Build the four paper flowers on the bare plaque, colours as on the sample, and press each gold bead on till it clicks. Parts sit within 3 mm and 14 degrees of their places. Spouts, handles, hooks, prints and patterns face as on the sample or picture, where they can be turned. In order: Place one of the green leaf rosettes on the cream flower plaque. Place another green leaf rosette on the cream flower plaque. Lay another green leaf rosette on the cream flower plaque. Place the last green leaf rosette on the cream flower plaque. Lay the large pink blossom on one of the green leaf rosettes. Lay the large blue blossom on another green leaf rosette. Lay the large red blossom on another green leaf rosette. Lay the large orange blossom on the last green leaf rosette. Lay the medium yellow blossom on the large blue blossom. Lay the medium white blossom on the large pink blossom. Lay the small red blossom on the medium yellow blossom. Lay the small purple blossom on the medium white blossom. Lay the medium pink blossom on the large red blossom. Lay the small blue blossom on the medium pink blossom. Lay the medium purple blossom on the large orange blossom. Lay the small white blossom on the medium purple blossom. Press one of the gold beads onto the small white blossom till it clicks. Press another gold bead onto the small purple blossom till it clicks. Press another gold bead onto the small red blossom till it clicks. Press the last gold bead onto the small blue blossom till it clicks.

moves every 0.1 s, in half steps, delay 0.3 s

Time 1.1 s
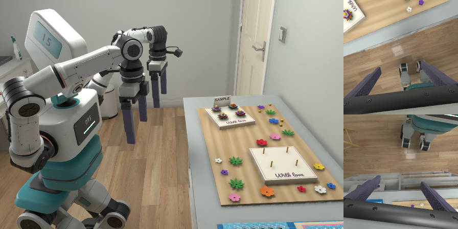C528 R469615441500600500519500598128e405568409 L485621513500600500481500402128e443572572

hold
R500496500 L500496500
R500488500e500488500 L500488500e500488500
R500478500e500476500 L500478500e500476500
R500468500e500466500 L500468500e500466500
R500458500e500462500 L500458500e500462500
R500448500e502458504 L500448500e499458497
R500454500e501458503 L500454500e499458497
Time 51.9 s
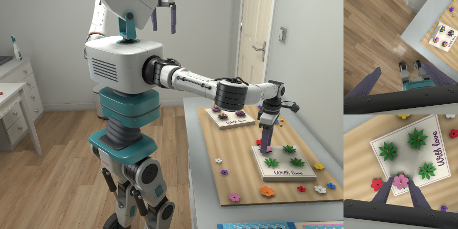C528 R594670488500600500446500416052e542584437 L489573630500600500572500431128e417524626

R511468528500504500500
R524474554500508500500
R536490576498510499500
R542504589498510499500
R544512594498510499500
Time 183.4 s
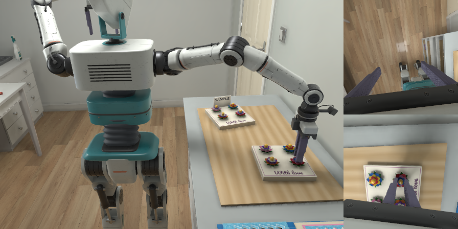C528 R618664465500600500483500402021e553562484 L409573630500600500600500496128e356525580

R499416502e485466502
R498430499
R500452500
R502476501
R500492500
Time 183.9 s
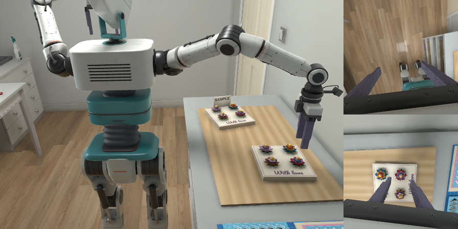C528 R618643465500600500483500401060e548552486 L408573630500600500600500496128e356525580

R500500500
hold
hold
hold
R500518500500500500461
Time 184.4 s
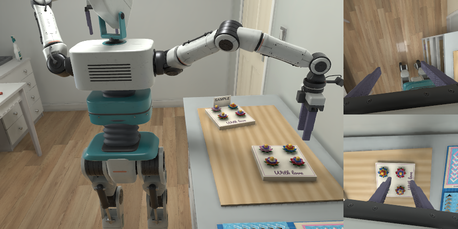C528 R618639465500600500483500402060e548551486 L408573630500600500600500496128e356525580

R500536500
R500556500
R500570500
R500572500
R500564500
R500544500
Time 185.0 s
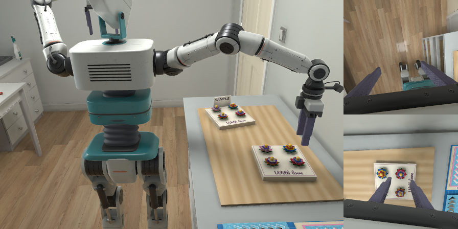C528 R617648465500600501483501401052e550556485 L408573630500600500600500496128e356525580

R501526498
R500516500
R500508500
hold
hold
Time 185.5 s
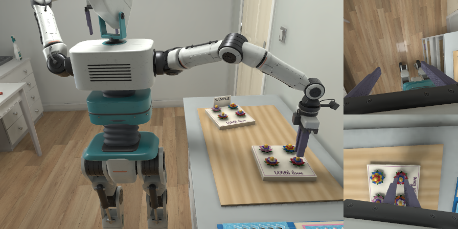C528 R617661465500600501483501402021e552562484 L408573630500600500600500496128e356525580

R500510500
R502518501
R502518501
R501514498
R500508500
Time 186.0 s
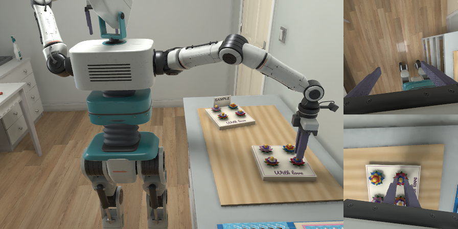C528 R617663465500600500483500402021e552563484 L408573630500600500600500496128e356525580

R500504500
R500502500
R500502500
R500502500500500500479
hold
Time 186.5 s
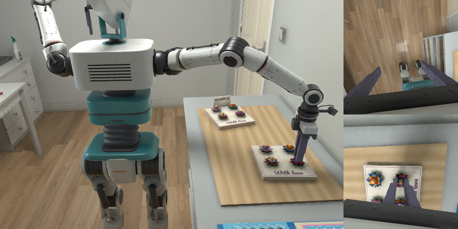C528 R618666465500600500483500402021e553565484 L408573630500600500600500496128e356525580

hold
hold
hold
hold
hold
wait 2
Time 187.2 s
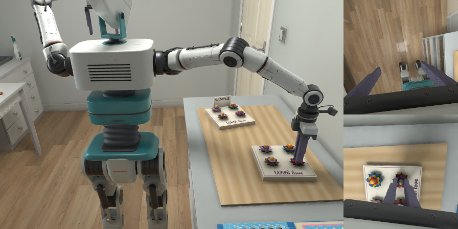C528 R618666465500600500483500402019e553565484 L408573630500600500600500496128e356525580

R500508500
R500516500
R500524500
R500528500
R500530500
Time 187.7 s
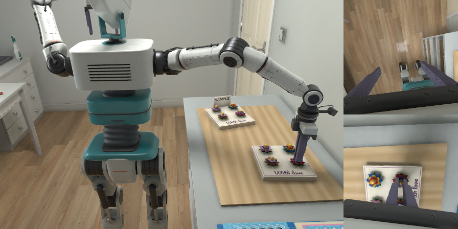C528 R618666465501600500482500402013e553565483 L408573631500600500600500496128e356524580

hold
hold
R500514500
R500502500
R500498500
hold
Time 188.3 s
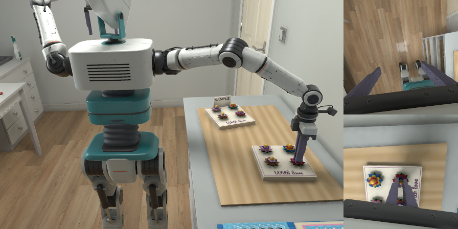C528 R618666465501600500483501402013e553565483 L408574631500600500600500496128e356525580

R500496500
hold
hold
hold
R500498500
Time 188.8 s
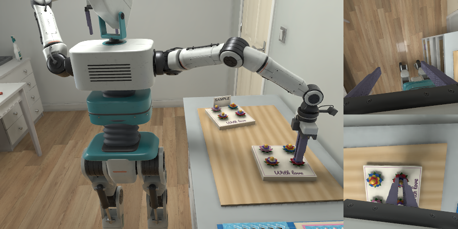C528 R618666465500600500483500402013e553565484 L408573630500600500600500496128e356525580

R500496500
R500498500
R500506500
R500518500
R500528500
R500532500
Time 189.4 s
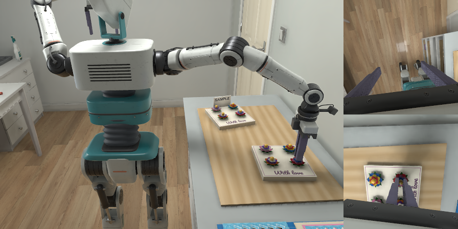C528 R618666465500600500483500402013e553565484 L408573630500600500600500496128e356525580

R500540500
R499542502
R499538502500498504500
hold
hold
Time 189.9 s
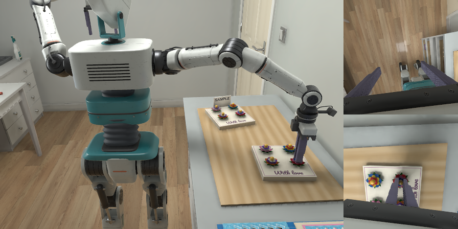C528 R618667465502600500482501402013e553566483 L407574631500600500600500496128e356524580

R499518502
R499502502
R500498500
hold
hold
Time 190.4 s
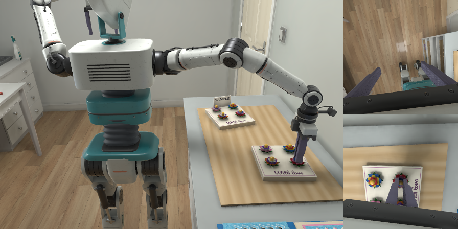C528 R618667465500600500483500401013e553565484 L409573630500600500600500496128e356525580

R500500500
hold
hold
hold
R500500500500500500510
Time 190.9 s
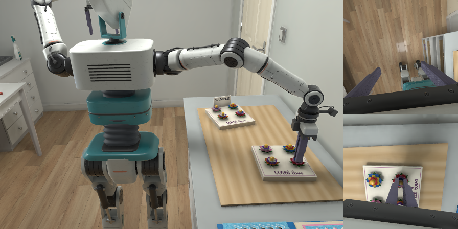C528 R618667465500600500483500401013e553565484 L408573630500600500600500496128e356525580

R500500500500500500508
hold
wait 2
R500498500
R500496500500500500479
hold
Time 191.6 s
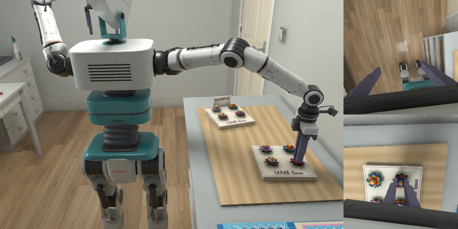C528 R618667465500600500483500401021e553565484 L408573630500600500600500496128e356525580

hold
hold
hold
R500498500
hold
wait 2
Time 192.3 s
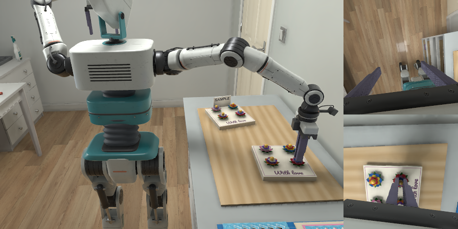C528 R618666465500600500483500401013e553565484 L408573630500600500600500496128e356525580

hold
R500492500
R500484500
R500478500
R499476502
R499484502
hold
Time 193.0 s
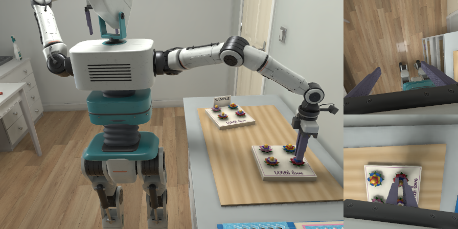C528 R618663465500600500483500401013e553563484 L408573630500600500600500496128e356525580

R501500498
hold
R500502500
R500512500
R500524500
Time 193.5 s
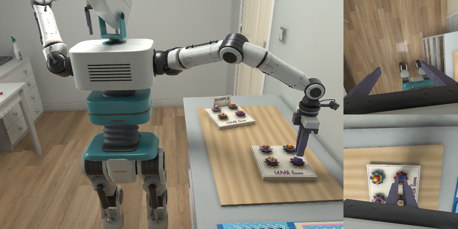C528 R618661465500600500483500401013e552562484 L408573630500600500600500496128e356525580

R503522499
R501514498
R500510500
R500510500
R500514500
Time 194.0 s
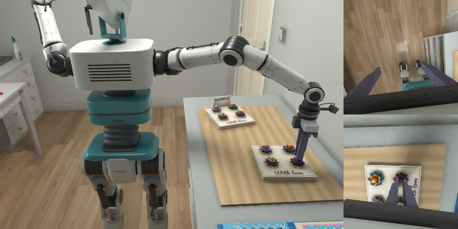C528 R618665465500600500483500401013e553564484 L409573630500600500600500496128e356525580

R500518500
R500518500
R500522500
R500524500
hold
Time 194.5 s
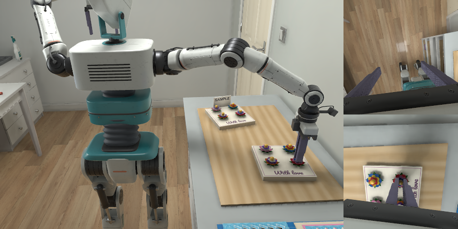C528 R618667465500600500483500401013e554566484 L408573631500600500600500496128e356524580

hold
R500512500
R500502500
R500498500
hold
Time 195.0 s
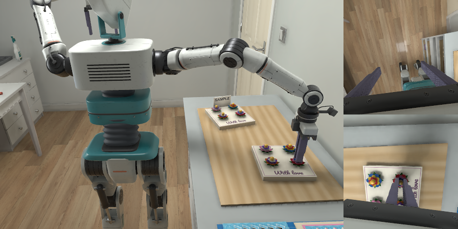C528 R618667465500600500483500401013e554566484 L408574631500600500600500496128e356525580

hold
R500496500
hold
R500498500
hold
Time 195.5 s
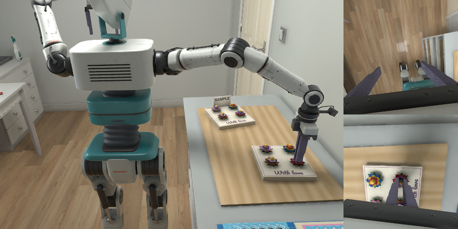C528 R618666465500600500483500401013e553565484 L409573630500600500600500496128e356525580

hold
R500488500
R500478500
R500474500
R499480502
R500498500
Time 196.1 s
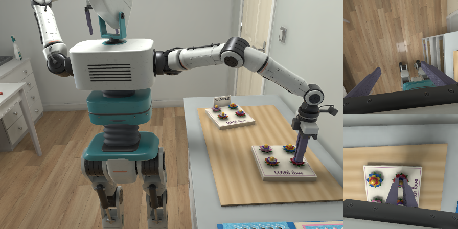C528 R618664465500600500483500401013e553564484 L409573630500600500600500496128e356525580

R500516500
R500520500
R500516500
R500514500
R500514500
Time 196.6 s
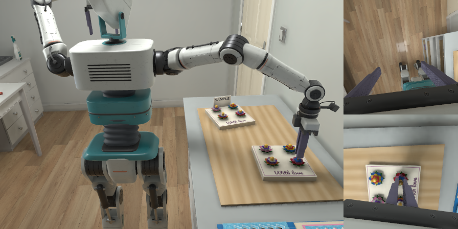C528 R618663465500600500483500401013e553564484 L408573630500600500600500496128e356525580

R500510500
R500506500
hold
hold
hold
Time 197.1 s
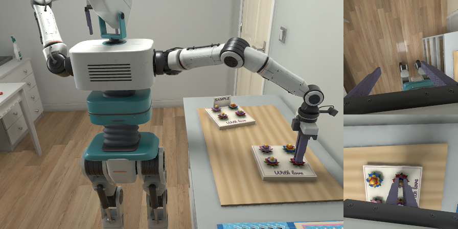C528 R618667465500600500483500401013e554565484 L408573630500600500600500496128e356525580

R500502500500500500510
R500500500500500500508
hold
R500498500
R500486500
R500474500
R500480500
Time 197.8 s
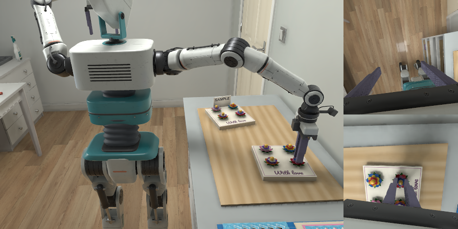C528 R618667465500600500483500401021e554565484 L408573630500600500600500496128e356525580

hold
R500500500
R500500500500500500479
hold
hold
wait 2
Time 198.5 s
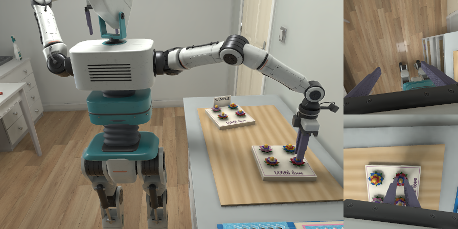C528 R618663465500600500483500401021e553563484 L408573630500600500600500496128e356525580

hold
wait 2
R500504500
R500510500
R500514500
R500516500
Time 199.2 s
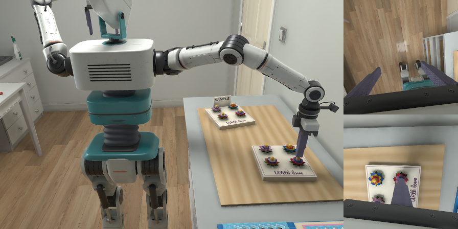C528 R618663465500600500483500401000e553563484 L408573630500600500600500496128e356525580

R500522500
R500528500
R500536500
R500540500
hold
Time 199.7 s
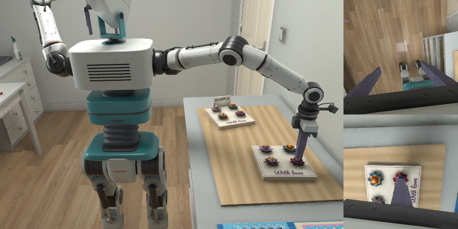C528 R618664465501600500483500402000e553564484 L408574631500600500600500496128e356524580

hold
R499518502
R499498502501498503521
R500494500
R500494500
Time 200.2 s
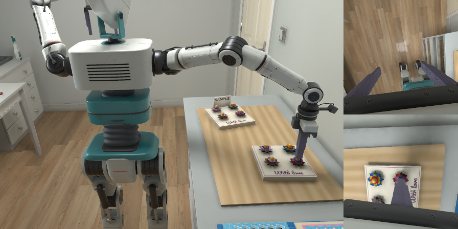C528 R618664465501600500483500401000e553564484 L408574631500600500600500496128e356525580

hold
hold
hold
R500502500
R500508500
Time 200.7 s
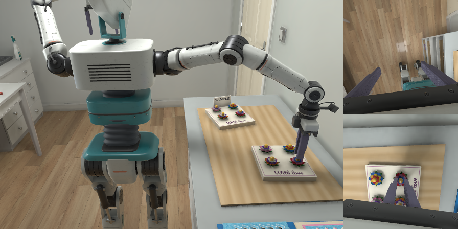C528 R618663465500600501483501401021e553563484 L408573630500600500600500496128e356525580

R500516500
R500514500
R500508500
hold
R500502500
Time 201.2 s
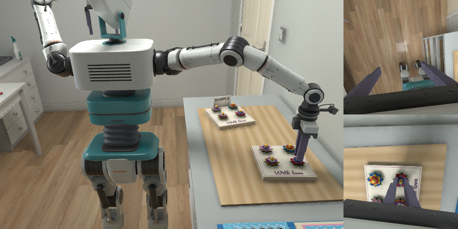C528 R618666465500600501483501401021e553565484 L408573630500600500600500496128e356525580

R500502500500500500479
hold
hold
hold
R500500500
hold
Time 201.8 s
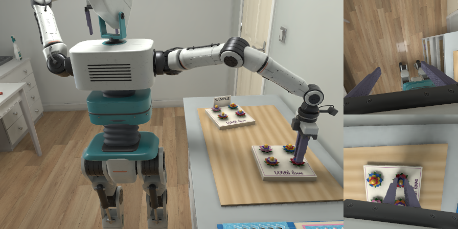C528 R618666465500600501483501401020e553565484 L408573630500600500600500496128e356525580

hold
hold
R500498500
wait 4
R500496500
hold
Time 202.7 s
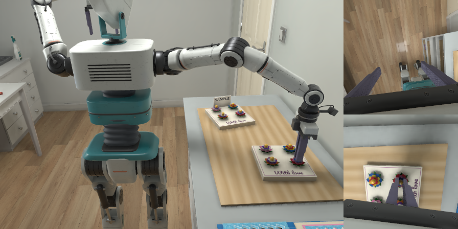C528 R618666465500600501483501401013e553565484 L409573630500600500600500496128e356525580

hold
hold
R500490500
R500478500
R498470499
R499476502
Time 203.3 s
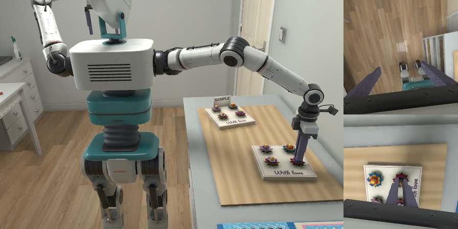C528 R618665465500600501483501401013e553564484 L408573630500600500600500496128e356525580

R500498500
R500520500
R501524498
R501518498
R500514500
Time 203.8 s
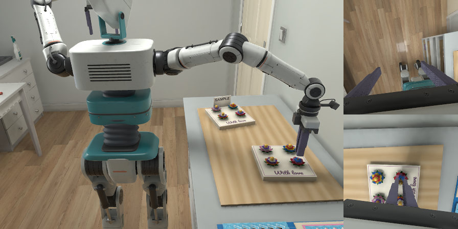C528 R618661465500600501483501401013e553563484 L408573630500600500600500496128e356525580

R499512502
R500514500
R500518500
R500520500
R500524500
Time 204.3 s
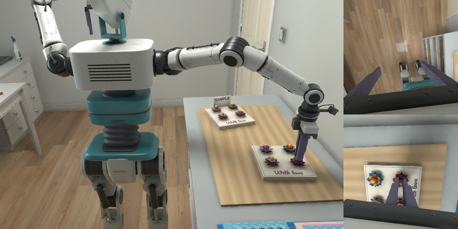C528 R618666465500600501483501401013e553565484 L408573630500600500600500496128e356525580

R500526500499500502500
hold
hold
R500518500
R500510500
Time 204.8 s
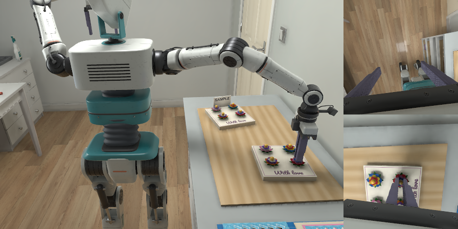C528 R618666465501600500483501401013e554565484 L408574631500600500600500496128e356524580

R500504500
R500502500
hold
R500500500
hold
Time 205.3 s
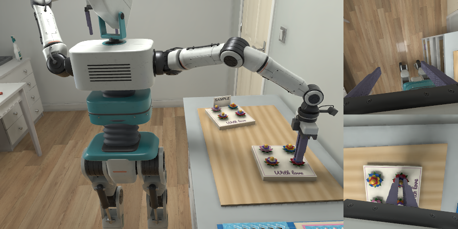C528 R618666465500600500483500401013e553565484 L408573630500600500600500496128e356525580

hold
hold
hold
R500502500
hold
hold
R500502500500500500509
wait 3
R500502500500500500509
R500502500500500500509
R500502500500500500509
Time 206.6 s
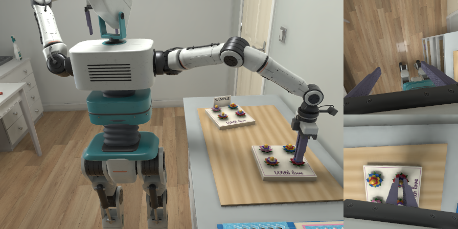C528 R618666465500600500483500401014e553565484 L408573630500600500600500496128e356525580

R500502500500500500509
hold
hold
R500500500499500502509
R500498500
R500496500
R500494500
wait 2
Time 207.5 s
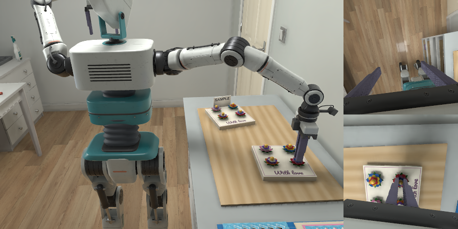C528 R618666465500600500483500401014e554564484 L409573630500600500600500496128e356525580

hold
R500490500500500500490
R500478500500498500500
R500466500500490500500
R500460500502480501500
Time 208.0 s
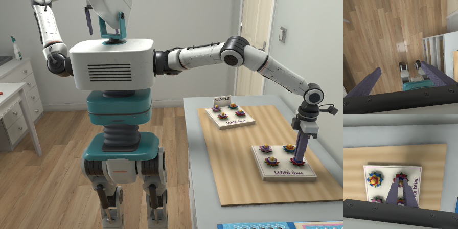C528 R618665465500600500483500401014e553564485 L408573630500600500600500496128e356525580

R500468500502476501500
R498486499500474500500
R500512500500474500500
R500532500500476500500
R502530501500486500500
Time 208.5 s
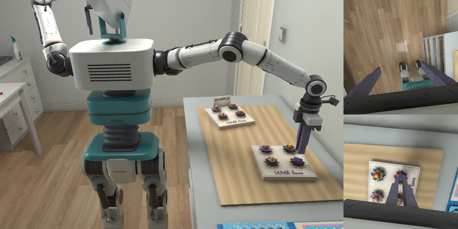C528 R618657465500600500501500400013e551560484 L408573630500600500600500496128e356525580

R500516500
R498506499
hold
hold
hold
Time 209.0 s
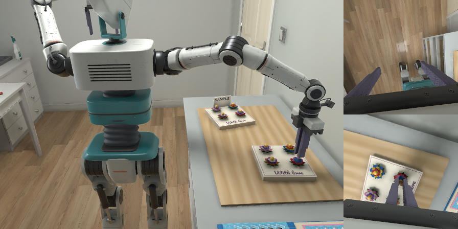C528 R618662465500600500512500401013e552563483 L408573630500600500600500496128e356525580

R502506501
R502512501
R502514501
R500512500
R500510500
R500512500
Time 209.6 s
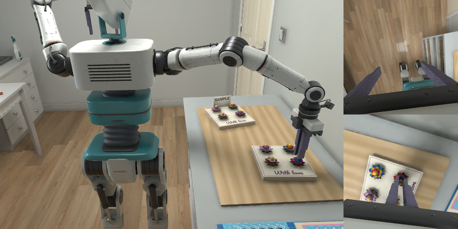C528 R618664465500600500512500401013e553565483 L408573630500600500600500496128e356525580

R500514500
R500518500
R500522500
R500528500
hold
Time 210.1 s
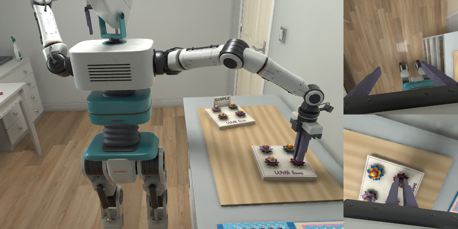C528 R618666465500600500512500401013e553566483 L408573631500600500600500496128e356524580

hold
hold
R500514500
R500502500
R500498500
hold
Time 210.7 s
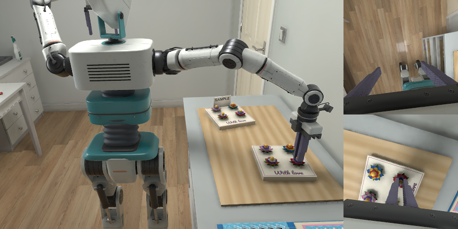C528 R618666465500600500512500401013e553566483 L408574631500600500600500496128e356525580

hold
R500496500
hold
hold
hold
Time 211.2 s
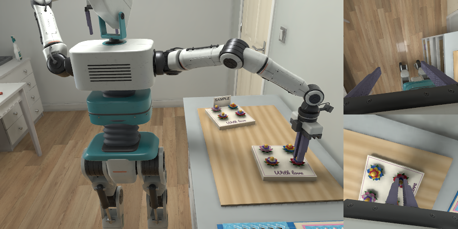C528 R618666465500600500512500401013e553566483 L408573630500600500600500496128e356525580

hold
R500490500
R500478500
R500474500
R500476500
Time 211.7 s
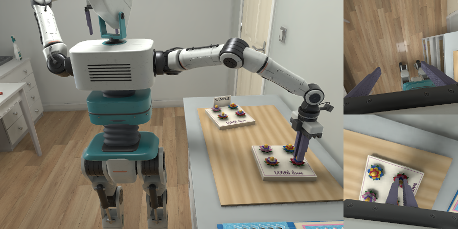C528 R618665465500600500512500401013e553565483 L409573630500600500600500496128e356525580

R500498500
R500520500
R500526500
R501518498
R500514500
